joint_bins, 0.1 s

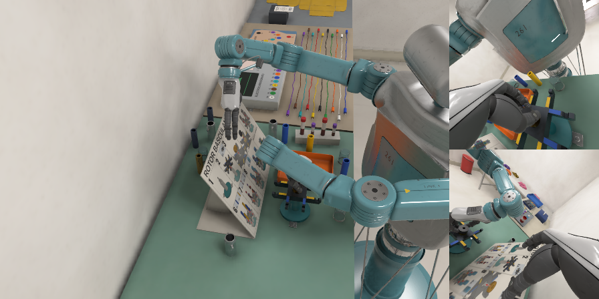R joints 102 52 -64 81 107 -87 -30, 545 -273 307, -1 0 -100, 46 89 -1, 93, tips 15 -7 124, 24 99 126, 6 103 125. L joints 94 -14 -87 52 121 -95 -95, 394 -121 131, -1 0 -100, 95 30 -1, 13, tips 32 -34 122, 23 -62 125, 5 -62 124. Torso joints 270. Base. Camera 825 559 1020, -21 -70 -68, -94 33 -6

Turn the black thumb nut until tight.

129 129 129 120 127 126 124 193 128 128 128 128 125 128 128 125 128 128 128 128 127 128 128 128 86 127 136 129 128 123 128 128 123 129 128 128 128 128
